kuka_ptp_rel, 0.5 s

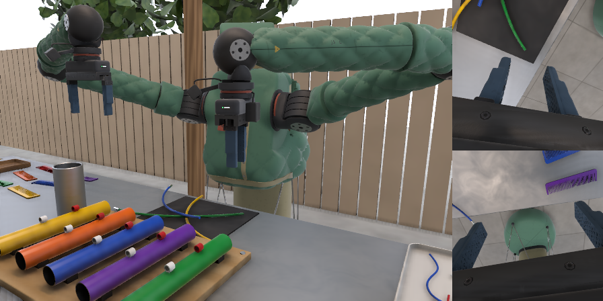R joints 113 42 -92 107 111 -98 66, 697 -137 1053, 0 0 -100, 0 -100 0, 110. L joints 122 54 -112 111 108 -88 -29, 706 283 971, 0 1 -100, -99 -13 0, 42. Torso joints 464. Camera 1313 587 1127, -86 -46 -20, -47 88 0

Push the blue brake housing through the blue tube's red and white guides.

R: PTP_REL {A1 -0.04, A2 0.03, A3 -0.02, A4 0.07, A5 -0.05, A6 0.05, A7 0.03}
L: PTP_REL {A1 -2.94, A2 -4.60, A3 2.28, A4 0.16, A5 -0.27, A6 1.79, A7 -14.84}
SET_torso({t1 0.9})
